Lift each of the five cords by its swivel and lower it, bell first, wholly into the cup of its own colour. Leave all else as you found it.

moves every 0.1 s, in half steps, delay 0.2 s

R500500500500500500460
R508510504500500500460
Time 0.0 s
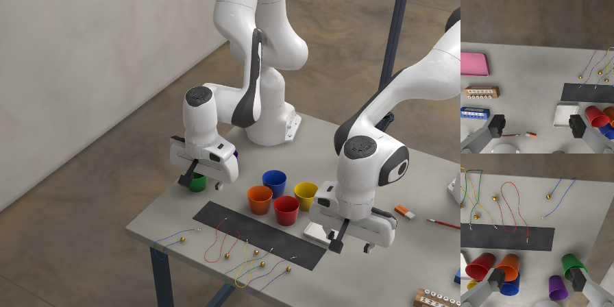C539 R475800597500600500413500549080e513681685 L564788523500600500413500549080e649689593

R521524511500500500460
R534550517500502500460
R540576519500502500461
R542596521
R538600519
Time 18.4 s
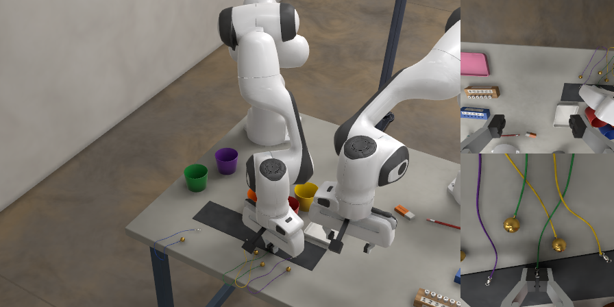C539 R521838571500600500430501571004e514703652 L563788523500600500413500549080e649689593

R494402482500508500500
R493404478502508499500
R490404475502508499500
R490404475500508500500
R490404475500508500500
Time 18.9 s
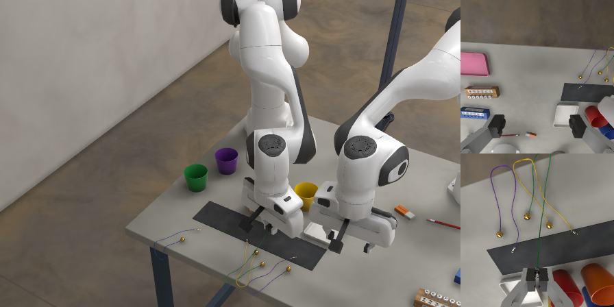C539 R519814567500600500434500575004e516692663 L564788523500600500413500549080e649689593

R491406476501508502500
R494406479500508500500
R494404482500508500500
R493402485502508499500
R496402488502508499500
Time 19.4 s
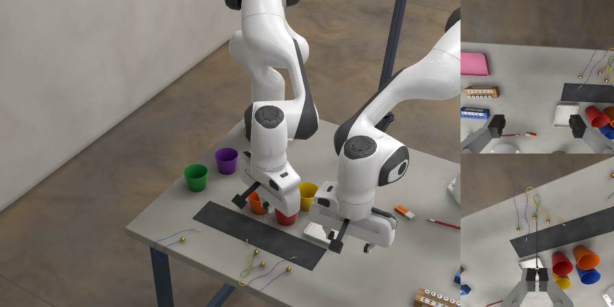C539 R517788561500600499440500580004e518687671 L563788523500600500413500549080e649689593

R497402492500508500500
R498406494500508500500
R499420496500508500500
R499440498500508500500
R500468500
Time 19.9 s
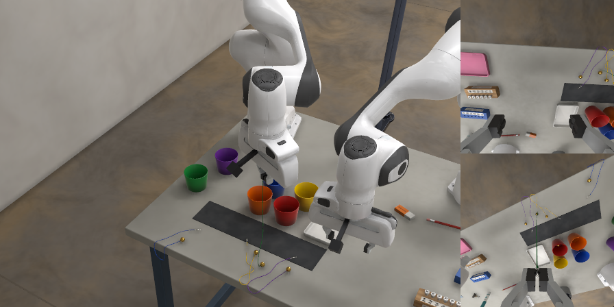C539 R516762559500600499447501585004e520684677 L564788523500600500413500549080e649689593

R500488500
hold
hold
hold
hold
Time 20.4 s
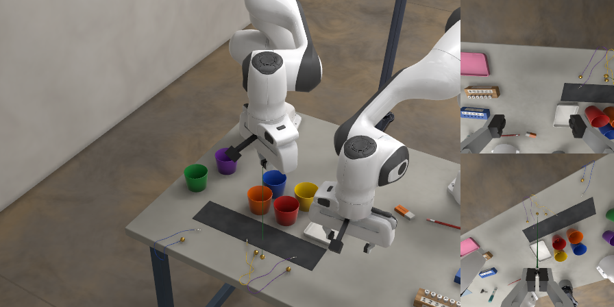C539 R516755559500600499449500586004e520683677 L564788523500600500413500549080e649689593

hold
hold
hold
hold
hold
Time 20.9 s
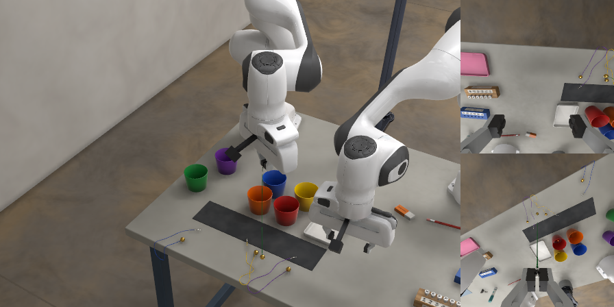C539 R516756559500600499449501586004e520683677 L564788523500600500413500549080e649689593

hold
hold
hold
hold
hold
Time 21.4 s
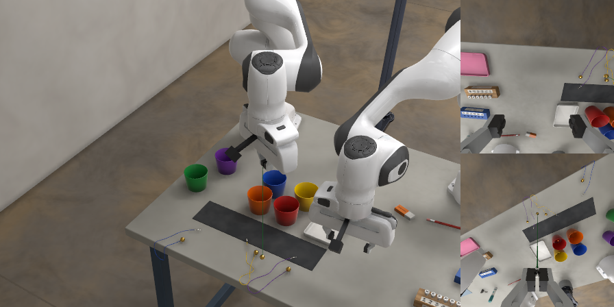C539 R516756559500600499449501586004e520683677 L564788523500600500413500549080e649689593

hold
hold
hold
hold
hold
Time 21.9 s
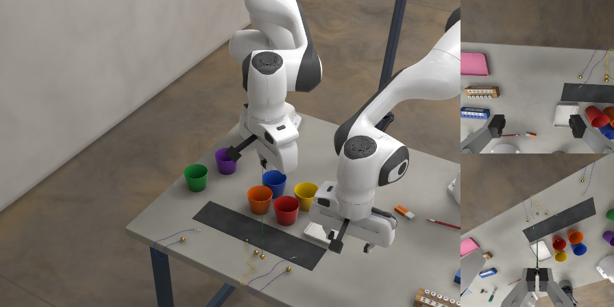C539 R516756559500600499449501586004e520683677 L564788523500600500413500549080e649689593

hold
hold
hold
hold
hold
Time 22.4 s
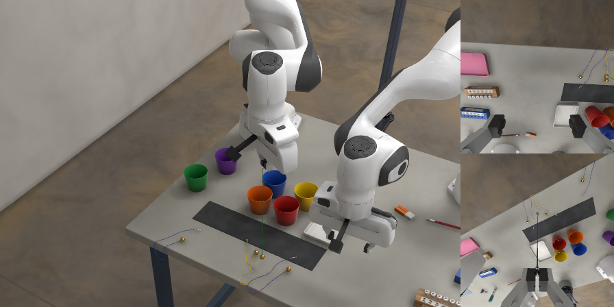C539 R516756559500600499449501586004e520683677 L564788523500600500413500549080e649689593

hold
hold
hold
hold
hold
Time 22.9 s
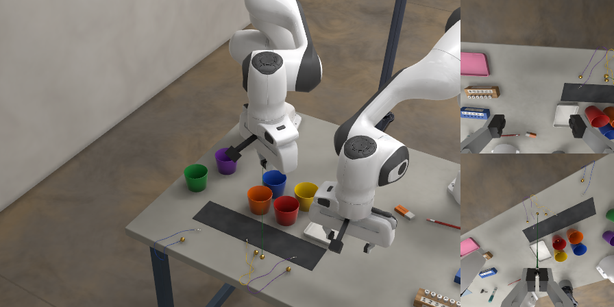C539 R516756559500600499449501586004e520683677 L564788523500600500413500549080e649689593

hold
R493474513
R485448527
R480430536500504500500
R476436541503508500500
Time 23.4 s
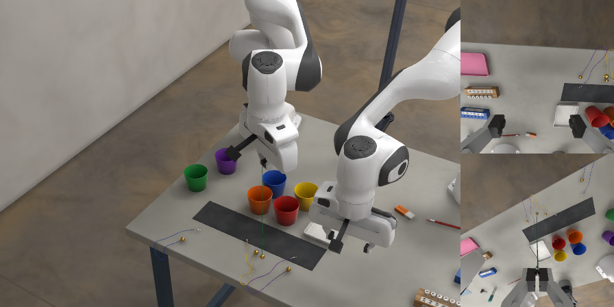C539 R515752560500600499449501586004e521682681 L563788523500600500413500549080e649689593

R475436545502508499500
R473440549502508499500
R469450552500508500500
R466462557501508502500
R464474564503508500500
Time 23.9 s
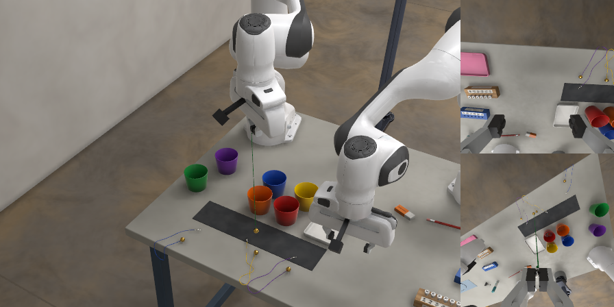C539 R508735573500600499455501589004e523678694 L563788523500600500413500549080e649689593

R461484571502510499500
R456490577500510500500
R453494583500508500500
R449498588500508500500
R450502592503508500500
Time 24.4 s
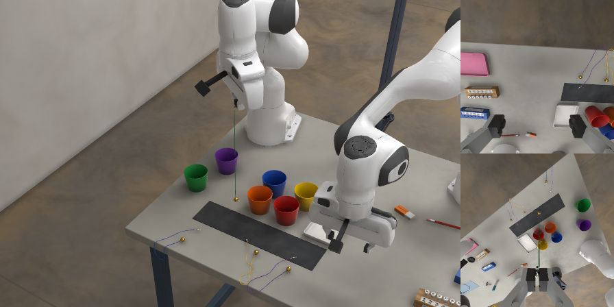C539 R497729592500600499462501592004e527676710 L564788523500600500413500549080e649689593

R450506592503508500500
R452512588501508502500
R454518581500510500500
R460522575500508500500
R462526568503508500500
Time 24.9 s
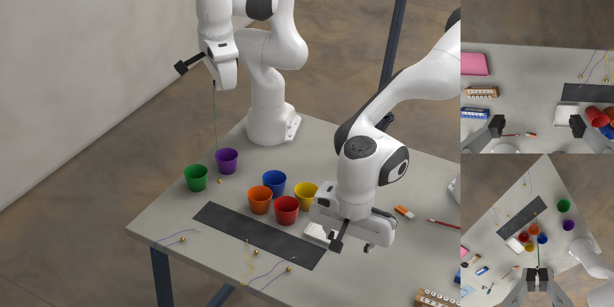C539 R484731616500600499469501595004e533678727 L563788523500600500413500549080e649689593

R466530560501508502500
R469536555501510502500
R473538549500508500500
R476544544500508500500
R478550540500508500500
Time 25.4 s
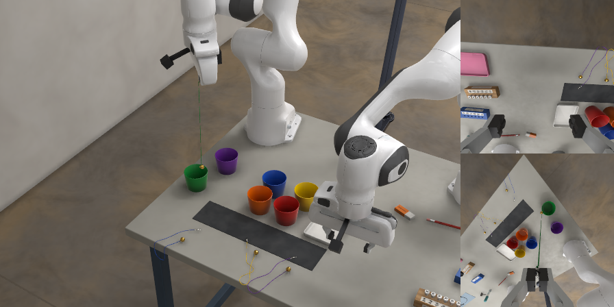C539 R474740633500600500477500597004e537681736 L563788523500600500413500549080e649689593

R480562533501508502500
R484572528501508502500
R490576520500508500500
R494570512500508500500
R497542505
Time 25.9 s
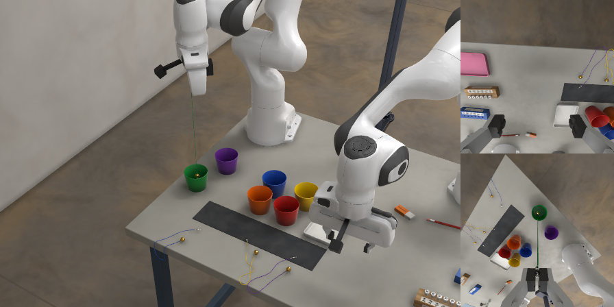C539 R469754642500600500484500599004e539681737 L564788523500600500413500549080e649689593

R498514501
hold
hold
hold
hold
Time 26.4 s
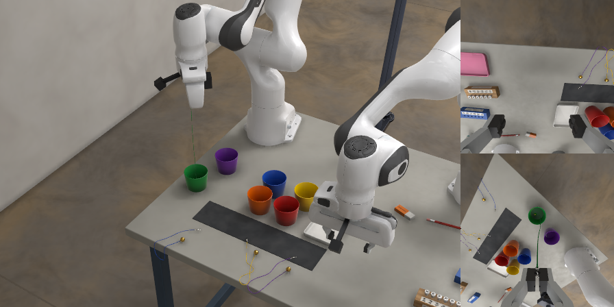C539 R468764643500600500487500599004e538681736 L563788523500600500413500549080e649689593

hold
hold
hold
R500526500500504500500
R500556500500508500500
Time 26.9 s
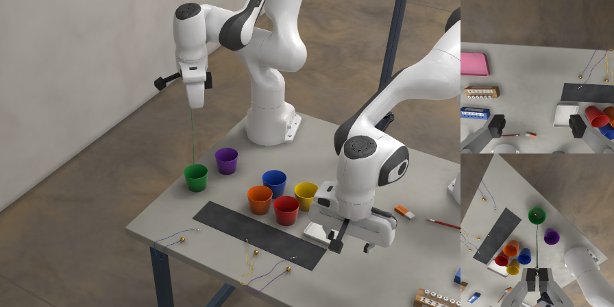C539 R468764643500600500487500599004e538681736 L563788523500600500413500549080e649689593

R501584502500510500500
R500596500498510501500
R500604500498510501500
R499606498500508500500
R496606501500508500500
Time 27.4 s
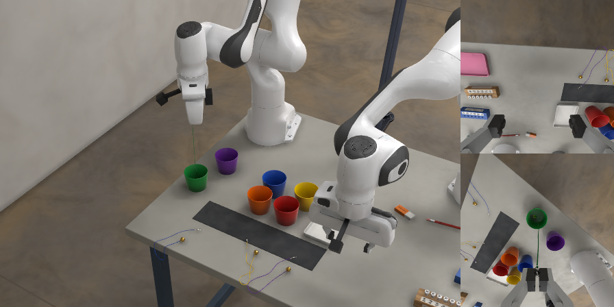C539 R468783643500600500495500600004e532678725 L564788523500600500413500549080e649689593

R493606501500508503500
R493606501500510503500
R493606501498508501500
R493606501498504501500
R497602500
